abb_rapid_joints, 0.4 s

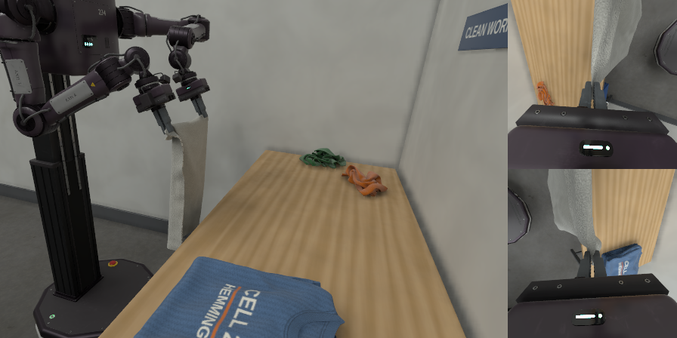R joints 0 2 -13 125 -25 -101 -53, 469 -125 1136, 43 -1 -90, 90 -1 43, 5. L joints 92 40 -101 120 -76 -29 78, 473 119 1138, 44 -1 -90, -90 1 -44, 4. Torso joints 939. Base. Camera 956 -931 1372, -24 90 -36, 96 28 7
T_ROB_R: MoveAbsJ [0.3,1.6,-13.3,125.3,-24.6,-101.0,-52.7], vmax, fine, tool0;
T_ROB_R: g_MoveTo 5.4;
T_ROB_L: MoveAbsJ [92.3,39.8,-100.6,120.2,-75.8,-28.7,77.9], vmax, fine, tool0;
T_ROB_L: g_MoveTo 4.0;
Set_torso [939.0];
Set_base [0.0,0.0,0.0];

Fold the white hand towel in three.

T_ROB_R: MoveAbsJ [3.6,2.4,-14.3,131.0,-24.9,-102.9,-51.3], vmax, fine, tool0;
T_ROB_R: g_MoveTo 3.3;
T_ROB_L: MoveAbsJ [108.7,38.6,-108.9,126.5,-72.8,-25.9,85.0], vmax, fine, tool0;
T_ROB_L: g_MoveTo 0.0;
Set_base [0.1,0.2,0.0];
